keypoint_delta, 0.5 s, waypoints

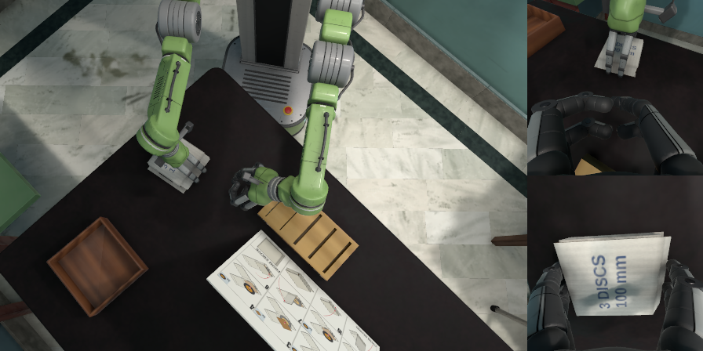R -244 1085 264, -3 100 2, 81 3 -59, 126, tips 19 -78 145, 18 80 144, -18 80 144, -18 -77 145. L -69 1000 181, -69 68 24, 32 0 95, 0, tips 0 0 147, 18 -11 108, -18 -11 108, -18 11 108. Base. Camera 1951, 1 98 19, 100 -1 0

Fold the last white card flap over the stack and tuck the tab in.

R506505496495493504487506510t500501500i500494502m500492503r500500500 L500500500t500500500i500500500m500500501r500500500 B500500500
